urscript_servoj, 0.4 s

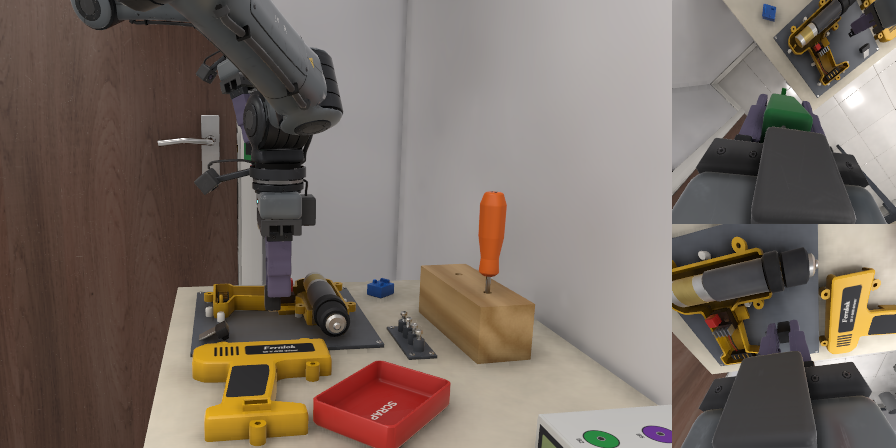R joints 6 29 -65 97 -46 -65 111, 198 -97 64, 1 0 -100, 0 -100 0, 18. L joints -34 38 -11 138 -60 -58 48, 196 171 240, 20 -26 -94, -76 -65 1, 46. Torso joints 702. Base. Camera 126 -878 297, 18 96 -19, 98 -18 2
servoj([0.1080, 0.5139, -1.1269, 1.6941, -0.8070, -1.1384, 1.9304]) # right
rq_move(206) # right
servoj([-0.5911, 0.6559, -0.1995, 2.4001, -1.0521, -1.0081, 0.8334]) # left
rq_move(130) # left
set_torso([0.702])
set_base([0.000, 0.000, 0.0000])

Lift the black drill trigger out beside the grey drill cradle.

servoj([0.1477, 0.5049, -1.2187, 1.5911, -0.6611, -1.0633, 1.8411]) # right
rq_move(254) # right
servoj([-0.5913, 0.6573, -0.1983, 2.4023, -1.0552, -1.0079, 0.8377]) # left
rq_move(155) # left
